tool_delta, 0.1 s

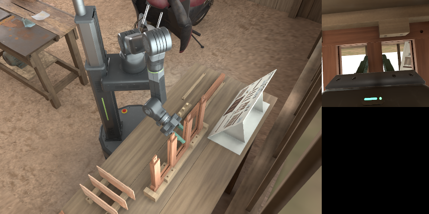R 104 1168 762, 74 43 -52, 57 1 82, 40. Base. Camera 2072, -1 77 63, 100 1 0

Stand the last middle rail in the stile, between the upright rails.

R501500500500500500518 B500500500
